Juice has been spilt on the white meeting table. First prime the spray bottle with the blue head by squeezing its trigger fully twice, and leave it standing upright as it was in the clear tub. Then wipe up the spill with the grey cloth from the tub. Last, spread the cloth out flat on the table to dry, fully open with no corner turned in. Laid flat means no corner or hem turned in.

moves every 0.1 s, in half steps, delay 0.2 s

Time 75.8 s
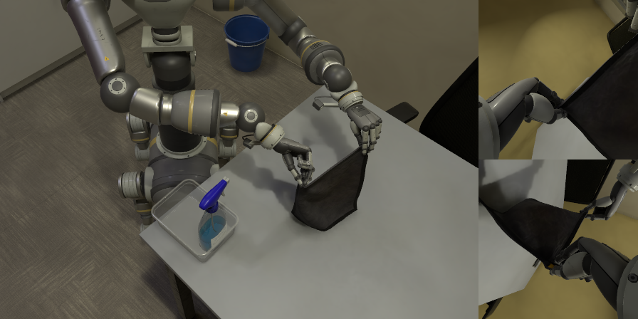C553 R542712396524544413594512532000t514536605i521544606m505540605r492536547l482535543e434678433 L586714423526581447465559573000t513467605i522459605m505462606r492464547l482465543e546708535

R462536558513490506500e459528500 L463536560
R463542556513488506500e459532505 L465544556
R465550552510486506500e461532508 L467552555
R467558551507486505500e463546521 L468558553497500499500
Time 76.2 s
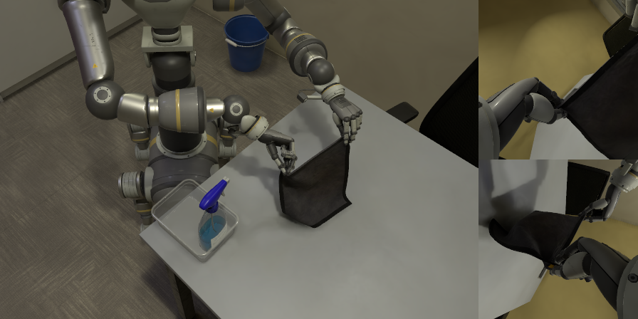C553 R533720409528552420591513540000t514536605i521544606m505540605r492536547l482535543e424683432 L577721436526581447465559573000t513467605i522459605m505462606r492464547l482465543e535708549

R467564551505486504500e464548525 L470564552
R468566548503486501500e463540523 L470566552497500499500
R469568547500486500500e464536522 L470568549497500499500
R468568548497486499500 L470566549497500499500
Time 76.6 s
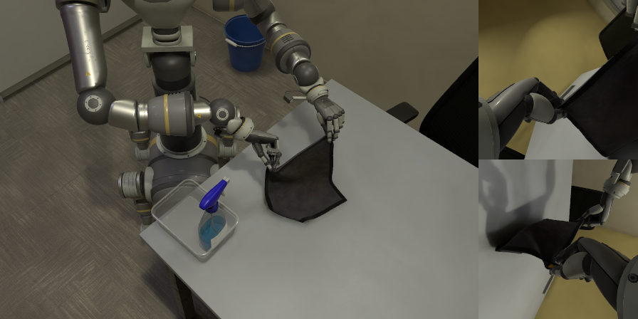C553 R526732421534557425586513550000t514536605i521544606m505540605r492536547l482535543e416693436 L570734448527580446465560572000t513467605i522459605m505462606r492464547l482465543e522707559

R468566548495484496500 L470564549497500499500
R467564547493486495500 L470562549
R468562546492486493500 L472560548499500498500
R470560545491486492500 L473558545497500499500
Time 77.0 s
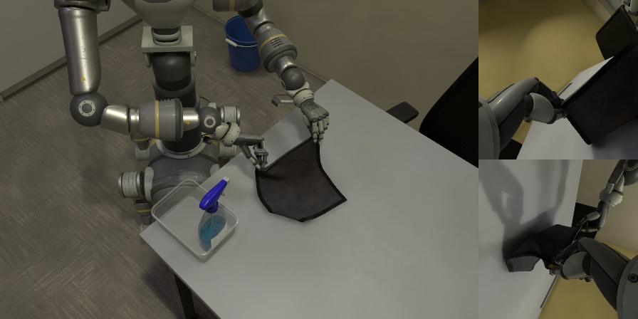C553 R520745430542555428581513558000t514536605i521544606m505540605r492536547l482535543e408701442 L564747457527579445466562571000t513467605i522459605m505462606r492464547l482465543e512704565

R471560542489488493500 L474556543497500499500
R473558541489488493500 L475556542
R474556540489488493500 L477554541499500498500
R474554535492488493500 L478550538
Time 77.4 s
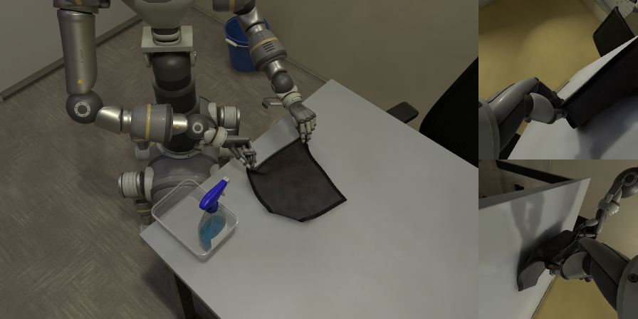C553 R513760441554546429575513565000t514536605i521544606m505540605r492536547l482535543e400711453 L557762469528577443466563570000t513467605i522459605m505462606r492464547l482465543e506703568

R477548532492490493500 L480544534
R486530520 L489526520498500501500
L497508506
R501500497500498500500
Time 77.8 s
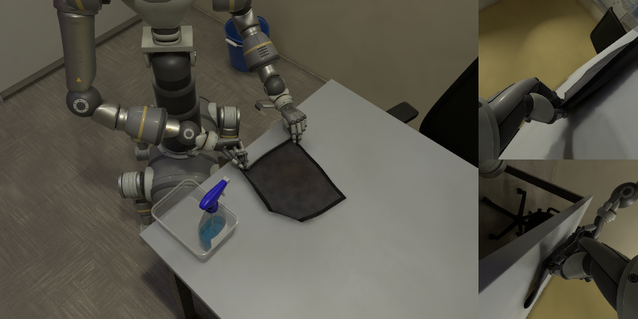C553 R508771449561539431570514570000t514536605i521544606m505540605r492536547l482535543e394718465 L553772476529577443467564569000t513467605i522459605m505462606r492464547l482465543e502703568

hold
R500498500
hold
hold
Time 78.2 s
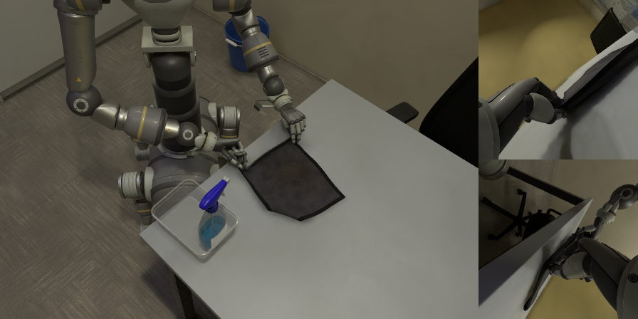C553 R508771449562538432569514571000t514536605i521544606m505540605r492536547l482535543e394719467 L553772476528577442467564569000t513467605i522459605m505462606r492464547l482465543e502703568

R503492494501502502500 L503492494
R508482486502504503500 L507482489
R512476484504506502500 L512478484
R511474482504506502500 L512476481502500499500
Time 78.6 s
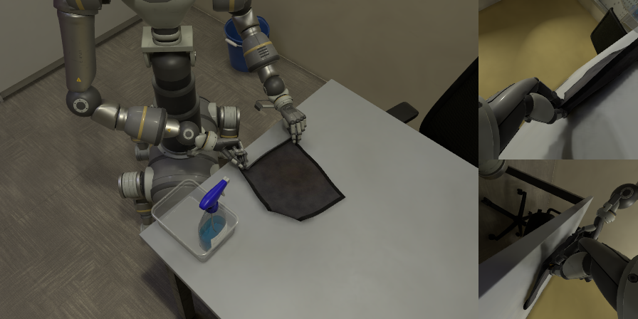C553 R509770448561539431570514570000t514536605i521544606m505540605r492536547l482535543e394718466 L553771475528577442467564569000t513467605i522459605m505462606r492464547l482465543e502703568

R511470480504506502500 L511472480
R514468476505506504500 L514466476501500502500
R519464473506508506500 L517462474
R522456469507510505500 L520458470
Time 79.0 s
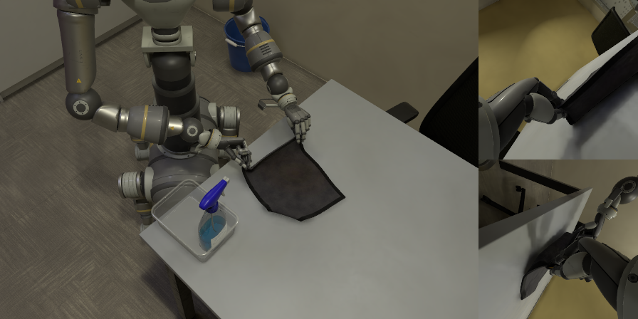C553 R511764444557542430573513567000t514536605i521544606m505540605r492536547l482535543e396715460 L556765471529577443467564570000t513467605i522459605m505462606r492464547l482465543e504702568

R521450465507510505500 L521452465502500499500
R526446460508512507500 L525446458503500501500
R532440454509514508500 L531438453
R535432448508514507500 L533432449503500501500
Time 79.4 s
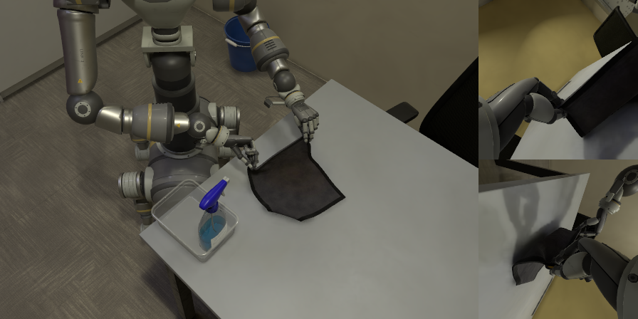C553 R516754437550548428577513562000t514536605i521544606m505540605r492536547l482535543e401709451 L560755464528578444466563570000t513467605i522459605m505462606r492464547l482465543e507703568

R536426443503514501500 L536426443
R540424441495516496500 L537422440503500501500
R542422440493516495500 L539420439
R541422438490514494500 L541422438501500502500
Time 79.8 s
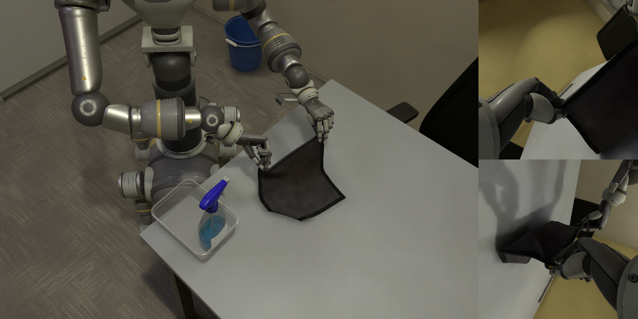C553 R522741427542553426582513555000t514536605i521544606m505540605r492536547l482535543e409700441 L567742454528579445466561571000t513467605i522459605m505462606r492464547l482465543e515705564

R540428436490514494500 L540424433501500502500
R540434433490516494500 L539426432503500501500
R543438430490516494500 L540428429
R541442426490514494500 L541434426
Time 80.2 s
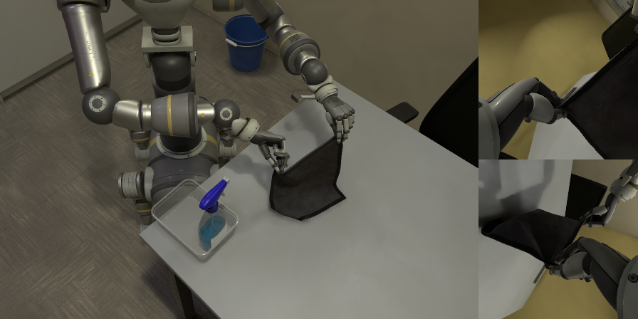C553 R532722411534545418589512543000t514536605i521544606m505540605r492536547l482535543e418694437 L576723438526580447465559572000t513467605i522459605m505462606r492464547l482465543e529708554

R541450422491514496500e555458492 L541440422
R541462419492514498500e560442489 L540450417
R542488416494508497500e564446500 L542476416
R540512417495504498500e573462519 L540500420
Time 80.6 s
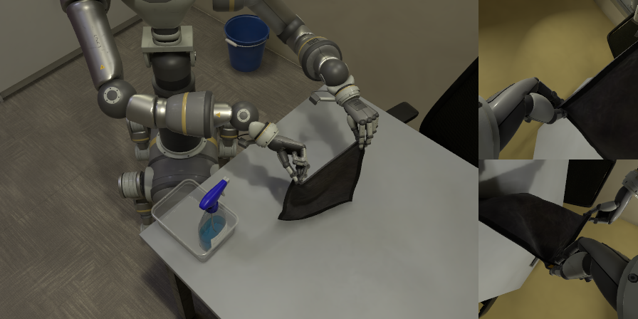C553 R541710394526538411594512532000t514536605i521544606m505540604r492536547l482535543e430686436 L585709421526581447465559573000t513467605i522459605m505462606r492464547l482465543e545708537

R521538456 L522526458500500500500
R498560505 L501546506
R476562551503496501500 L477548552
R459548578508490502500e434560501 L465542580
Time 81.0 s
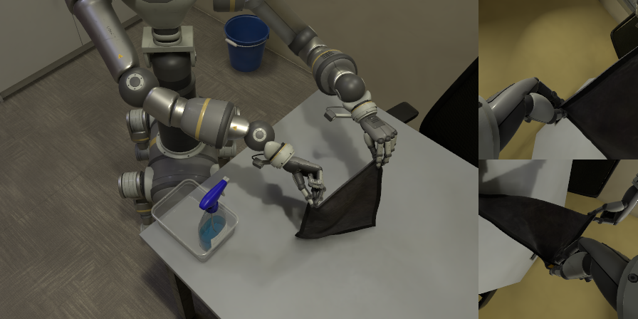C553 R548714382523536410595512529000t514536605i521544606m505540604r492536547l482535543e444678438 L592711409526581448465558573000t513467605i522459605m505462606r492464547l482465543e553707522

R451540588509486504500e421548494 L457538591
R449538589512484505500e423534491 L453538591
R449544584513482506500 L453548587
R449552577511482507500 L455560578497500499500
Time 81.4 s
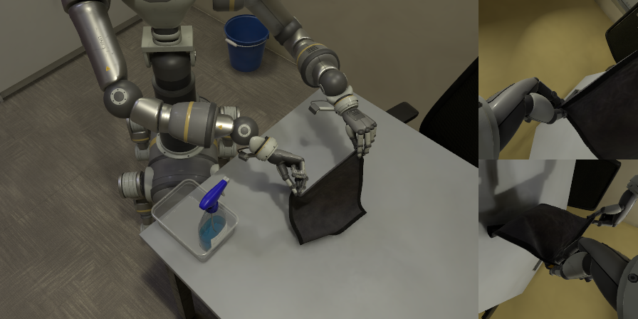C553 R540725398530541414592512537000t514536605i521544606m505540604r492536547l482535543e432689439 L584720425526581447465559573000t513467605i522459605m505462606r492464547l482465543e543709537

R451560572508484507500 L456568573
R453564571510486506500 L457572570497500499500
R454564570510484506500 L459574569496500498500
R455566567508484507500 L458576568
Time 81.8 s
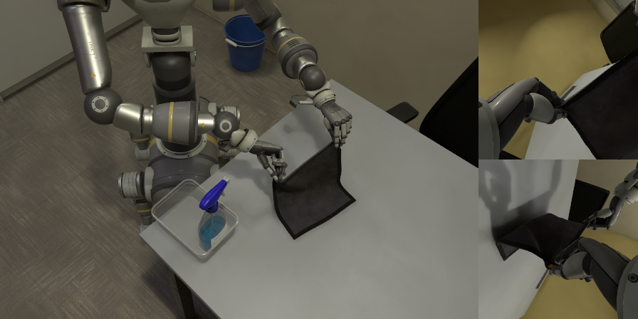C553 R530736415538549421586512549000t514536605i521544606m505540605r492536547l482535543e419695439 L574733442527580446465560572000t513467605i522459605m505462606r492464547l482465543e527709554

R456564564501484502500 L460572564497500499500
R459562562494484497500 L463568560
R464556555493486495500 L468560553
R469550547493488495500 L472554548499500498500
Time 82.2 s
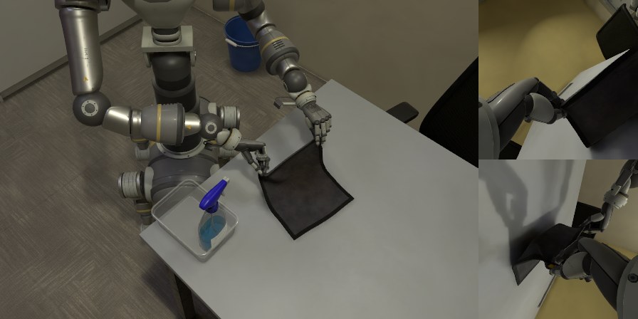C553 R520750429545552427580513559000t514536605i521544606m505540605r492536547l482535543e409702443 L565749457528578444466562571000t513467605i522459605m505462606r492464547l482465543e513706563

R473544541493490495500 L475548542497500499500
R476540534493492495500 L477542536
R478536531495492496500 L483536530
R483532526496492498500 L485534527
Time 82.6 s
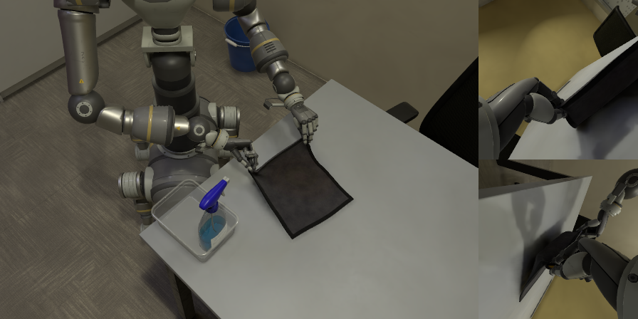C553 R514760439554545429575513565000t514536605i521544606m505540605r492536547l482535543e401711453 L559760467528578443466563570000t513467605i522459605m505462606r492464547l482465543e507703567

R484528521496494498500 L486530524499500498500
R486524520496496498500 L487526521
R488522519496496498500 L489522518
R488520516496496498500 L491520517
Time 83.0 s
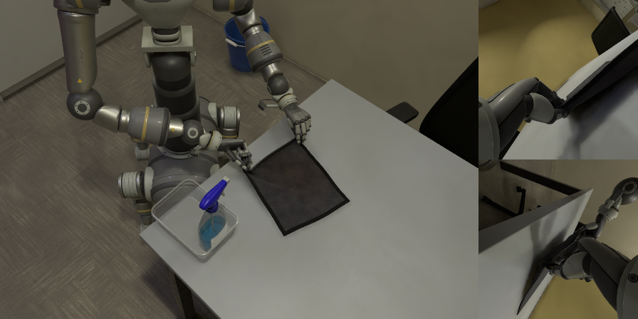C553 R511767445558542430572513568000t514536605i521544606m505540605r492536547l482535543e397715460 L555767472529577443467564569000t513467605i522459605m505462606r492464547l482465543e504703568

R490518515496496498500 L492518514
R492514514497496499500 L492516514
R495508507 L495510507
hold
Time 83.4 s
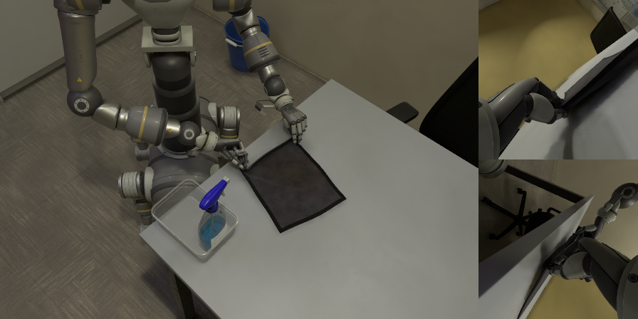C553 R509771449561539431570514570000t514536605i521544606m505540605r492536547l482535543e395718466 L553771476529577443467564569000t513467605i522459605m505462606r492464547l482465543e502703568

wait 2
Rt503535479i493480490m498486490 Lt505465480i492518491m497515489
Rt501519490i497492496m500497496r500499502l500500502 Lt502479490i496507496m499504495r500501501l501501502
Rt499495498i499508500m500513500r500499503l500499503 Lt500501498i499492500m500487500r500501504l501502505
Rt498482500i499512499m500518501r500498504l500499504 Lt500513500i499484500m500480501r500502507
Rt497479500i498515499m500521502r500499503 Lt500516500i500484499m501481500r500502506
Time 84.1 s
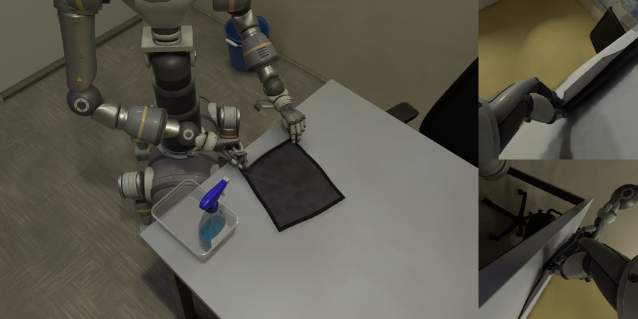C553 R508772449561539431570514570000t514536605i521544606m505540604r492536547l482535543e394719467 L553772476529577443467564569000t513467605i521459605m505461606r492464547l482465543e502703567

Rt498483500i499512499 Li499488500r500501504
Rt500494500i500506500m500504500r500500502l500500501 Lt500505500i499496500m500497499l500500501
Ri500501500l500500501 Lr500500501l500500501
Rt500501500r500500502l500500501 Li500501500l500500501
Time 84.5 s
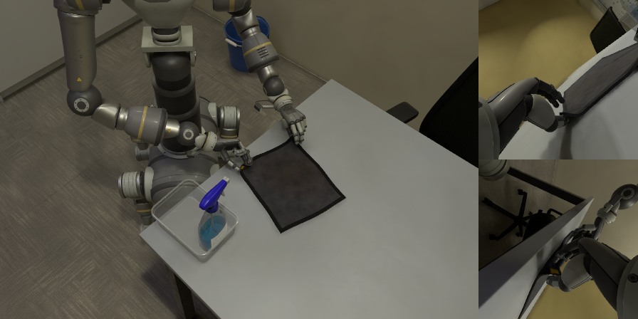C553 R508772449561539431570514570029t512518604i520560605m505562605r492534552l482534547e394719467 L553772476529577443467564569026t513479604i520441605m505441605r492466554l482467548e502703567

Rt500501500m500499500r500500502l500500501 Ll500500502
R494500501l500500501 L501498506t500500501
R481498506 L509492520
R468496513r500499501l501499502 L515482531t500503500i500496500m500497500
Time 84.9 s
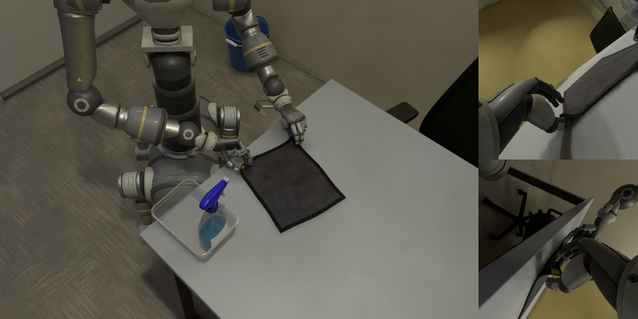C553 R508772449561539431570514570030t513518604i520561605m505561605r492534554l481534548e394719467 L553772476529577443467564569027t513480604i520441605m505441605r492466555l482467549e502703567

R461496517 L519474533t500506500i500493500m500493501
R458490515t500497500i500503500m500503500r500500501l501500501 L526462529
R458480510503502501500t500495500i500505500m500505500 L533442518498500501500t500504500m500496500
R456466504507506505500 L539426512
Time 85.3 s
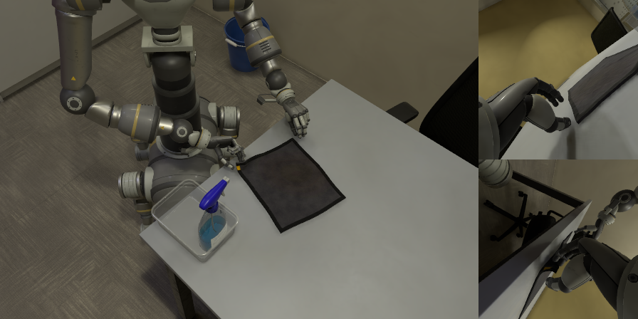C553 R502771452561539431570514570030t513518604i520561605m505561605r492534555l482533550e388718468 L556769482529577443467564570033t513483605i520438605m505438605r492466555l482467550e504699572

R455448493511510507500 L544416509
R454434487515512510500l500499500 L544414509
R451426486516514512500 L541422507
R448422486516514512500 L533436506
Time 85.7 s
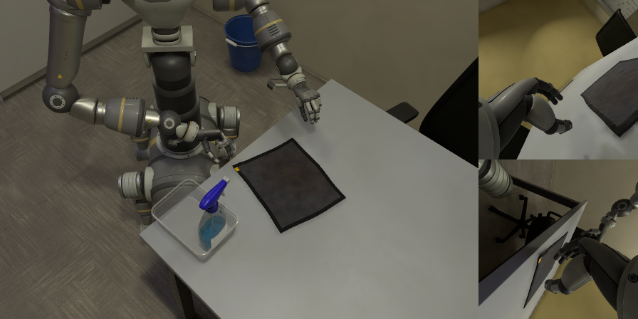C553 R492763452557544431572513568039t512513604i520565605m505566605r492534556l482533550e378714465 L564753485528577443466564569040t513487605i520434605m505434605r492466555l482467550e509689578

R447422484516514512500 L524452505
R450426485515512510500 L515470503
R456434488512512509500 L508486502
R465446490511510507500
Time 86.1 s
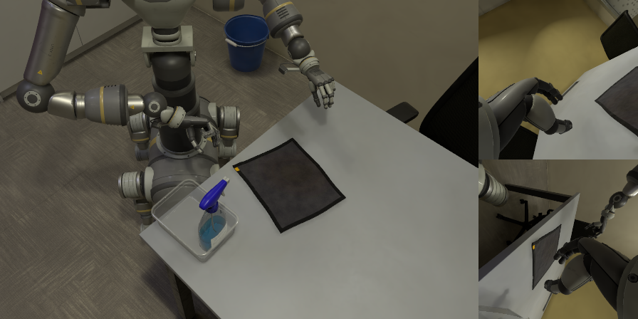C553 R480747449545557431578512561040t512513604i520566605m505566605r492534556l482533550e368702455 L571739487528577443467564569040t513487605i520434605m505434605r492466555l482467550e514680583

R474462491508508507500 L500500500
R484476493505504504500
R494488497
hold
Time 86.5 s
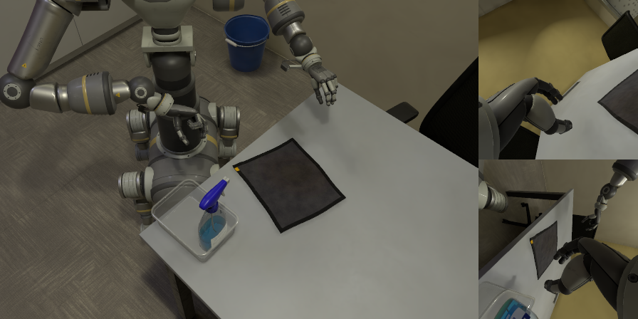C553 R472735447536565434582512556040t512513604i520566605m505566605r492534556l482532550e362694450 L572737487528577443467564569040t513487605i520434605m505434605r492466555l482467550e515679583

hold
hold
hold
hold
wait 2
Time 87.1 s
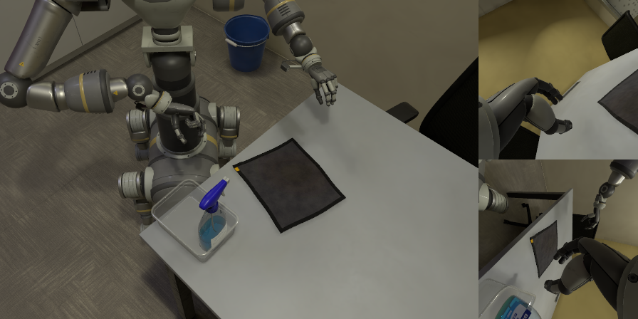C553 R471734447536566434582512556040t512513604i520566605m505566605r492534556l482532550e361693449 L572737487528577443467564569040t513487605i520434605m505434605r492466555l482467550e515679583

hold
hold
hold
hold
hold
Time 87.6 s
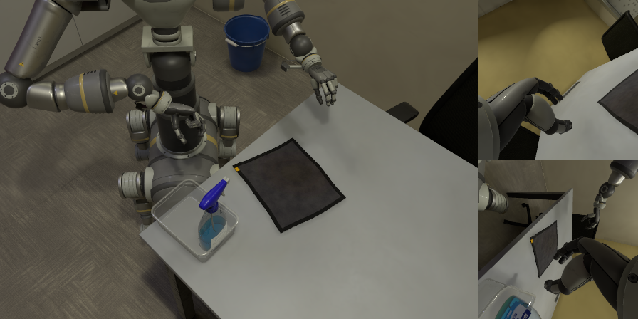C553 R471734447536566434582512556040t512513604i520566605m505566605r492534556l482532550e361693449 L572737487528577443467564569040t513487605i520434605m505434605r492466555l482467550e515679583

hold
hold
hold
hold
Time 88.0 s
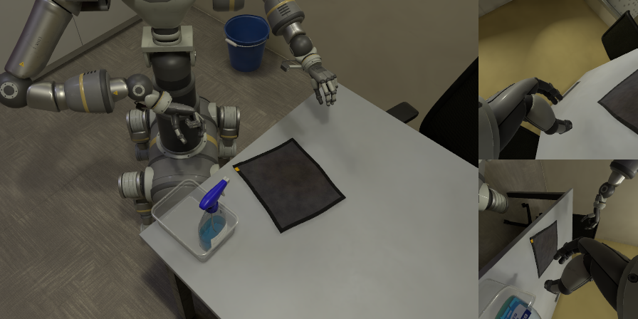C553 R471734447536566434582512556040t512513604i520566605m505566605r492534556l482532550e361693449 L572737487528577443467564569040t513487605i520434605m505434605r492466555l482467550e515679583

hold
hold
hold
hold
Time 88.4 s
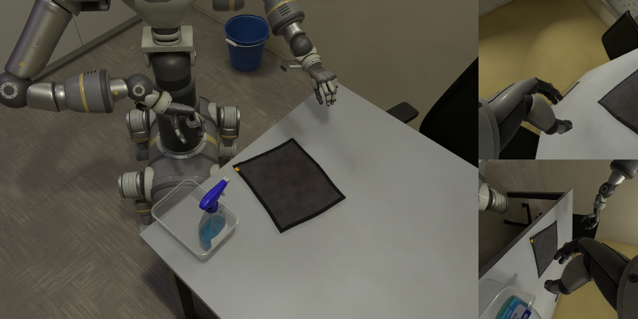C553 R471734447536566434582512556040t512513604i520566605m505566605r492534556l482532550e361693449 L572737487528577443467564569040t513487605i520434605m505434605r492466555l482467550e515679583

done
